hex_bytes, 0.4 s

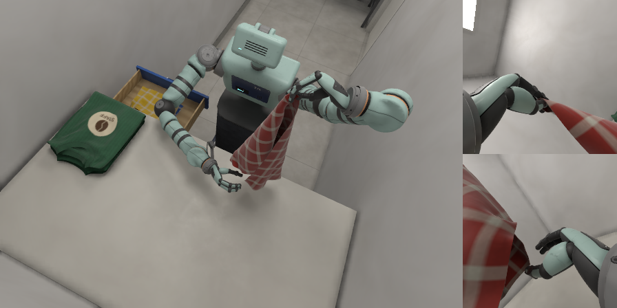R 116 877 333, 99 -3 -17, -17 -31 -94, 37, tips 13 14 105, 18 64 105, 3 64 105. L 178 436 372, -82 58 1, 53 76 -38, 0, tips 14 -38 103, 18 -43 106, 4 -32 102. Base. Camera 1898, 9 89 45, 99 -10 0

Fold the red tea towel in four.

82A839949800800800889800800800800800800800800800800800800800800800FFF800800800800800800800800800800800800
